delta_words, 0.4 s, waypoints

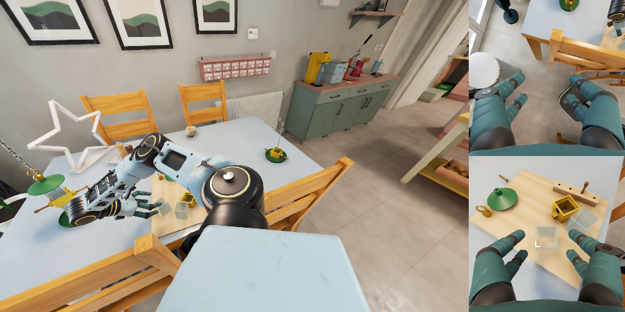R -350 578 383, 46 68 57, 78 0 -62, 64, tips 19 -40 131, 19 40 131, -19 40 131, -19 -40 131. L -470 252 -162, -29 89 35, 77 0 64, 65, tips 18 41 131, 19 -40 131, -19 -40 131, -19 40 131. Base. Head -85 40. Camera 691, 0 64 77, 100 0 0

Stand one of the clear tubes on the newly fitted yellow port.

R right 14 down 55 away 18 tipaway 0 open 1t500500500i500501500m500500500r500500500 L right 0 open 1t500500500i500500500m500500499r500500499 B500500500 E500500
